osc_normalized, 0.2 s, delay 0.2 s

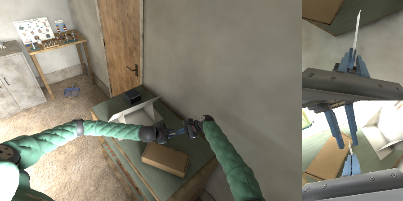R 862 4 260, -31 59 -74, 48 77 42, 0. L 822 16 283, 82 -23 -52, 48 77 42, 22. Base. Camera 257 -316 1135, 54 50 -68, 71 -71 4

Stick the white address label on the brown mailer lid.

[-0.001, 0.002, 0.001, 0.000, 0.000, 0.000, 1.00, -0.021, 0.006, 0.019, 0.000, 0.000, 0.000, 0.52, 0.000, 0.000, 0.000]
